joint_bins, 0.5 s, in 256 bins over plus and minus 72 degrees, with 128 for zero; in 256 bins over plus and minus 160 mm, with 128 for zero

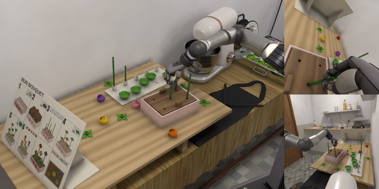R joints 133 96 51 117 -121 -71 53, 451 -390 276, 1 0 -100, 89 -46 1, 2, tips 13 32 105, 20 45 106, 5 47 106, -8 34 51. Torso joints 701. Base. Camera 1140 714 1167, -35 -72 -59, -91 42 2

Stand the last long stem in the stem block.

132 127 133 127 134 121 124 89 128 120 128 127 136 128 128 135 128 128 128 130 128 128 128 128
